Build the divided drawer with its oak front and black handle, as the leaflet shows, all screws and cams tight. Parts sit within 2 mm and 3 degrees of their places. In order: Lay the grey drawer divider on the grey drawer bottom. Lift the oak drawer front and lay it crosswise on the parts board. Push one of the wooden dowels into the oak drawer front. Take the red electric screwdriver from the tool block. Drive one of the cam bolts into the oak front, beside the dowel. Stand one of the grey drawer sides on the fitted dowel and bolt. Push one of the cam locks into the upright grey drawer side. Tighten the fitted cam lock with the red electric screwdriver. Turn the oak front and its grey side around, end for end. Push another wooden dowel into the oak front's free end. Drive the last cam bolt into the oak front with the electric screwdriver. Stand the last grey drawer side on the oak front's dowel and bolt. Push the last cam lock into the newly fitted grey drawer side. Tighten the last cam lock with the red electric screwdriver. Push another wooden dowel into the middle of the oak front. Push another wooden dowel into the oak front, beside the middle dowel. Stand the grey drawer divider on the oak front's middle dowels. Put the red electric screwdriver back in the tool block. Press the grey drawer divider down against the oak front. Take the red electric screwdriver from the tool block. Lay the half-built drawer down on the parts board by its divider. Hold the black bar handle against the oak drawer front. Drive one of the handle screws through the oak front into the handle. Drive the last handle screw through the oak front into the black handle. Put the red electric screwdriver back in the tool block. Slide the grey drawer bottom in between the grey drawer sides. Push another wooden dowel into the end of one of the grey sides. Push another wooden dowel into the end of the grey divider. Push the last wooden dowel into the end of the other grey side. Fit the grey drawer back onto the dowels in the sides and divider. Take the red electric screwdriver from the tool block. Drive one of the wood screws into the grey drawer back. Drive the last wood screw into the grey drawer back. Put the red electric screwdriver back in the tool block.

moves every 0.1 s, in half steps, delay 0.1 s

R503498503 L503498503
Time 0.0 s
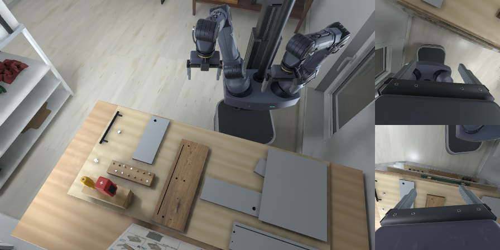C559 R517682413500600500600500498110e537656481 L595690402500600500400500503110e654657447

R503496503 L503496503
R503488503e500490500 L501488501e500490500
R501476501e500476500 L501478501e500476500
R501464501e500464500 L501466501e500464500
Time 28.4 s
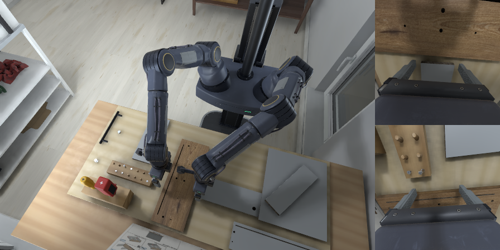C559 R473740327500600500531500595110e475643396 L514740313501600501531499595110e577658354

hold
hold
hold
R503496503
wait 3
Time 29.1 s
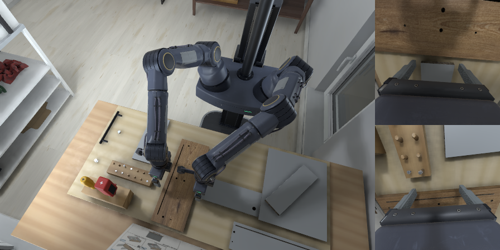C559 R473740327500600500531500595110e475642396 L514740313500600501531499595110e577658354

R503498503
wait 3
R504510501 L500510503
R506522500 L497522503
R506528500 L499528501
R503526500 L500526503
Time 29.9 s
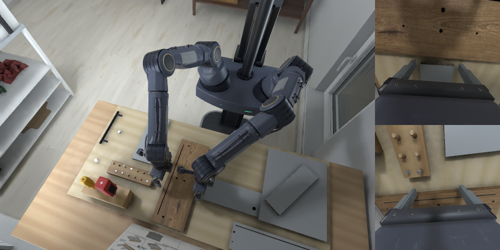C559 R473742327500600500531500595110e475643395 L514743313500600501531499595110e576659354

R504520501 L500520503
R508514500 L497514503
R511506499 L493506505
R514502499 L490502505
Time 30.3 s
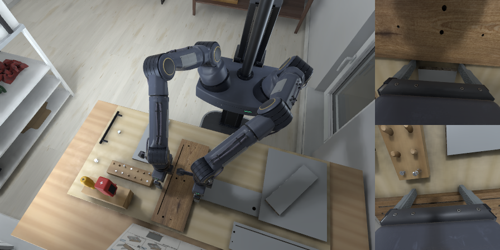C559 R474747327500600500531500595110e475646393 L513747313501600501531499595110e575662354

R515498498 L489498506
R520498496 L489498506
hold
hold
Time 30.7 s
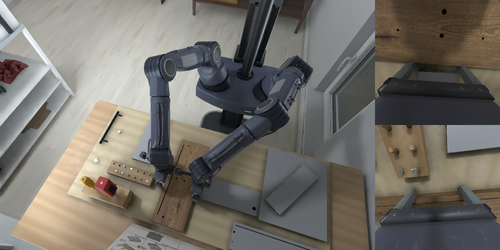C559 R475747326499600500531500595110e476646392 L512748313502600500531499595110e573663354

R520492496 L488492508
R520484496 L488484508
R520476496 L488476508
R521474497 L489474509
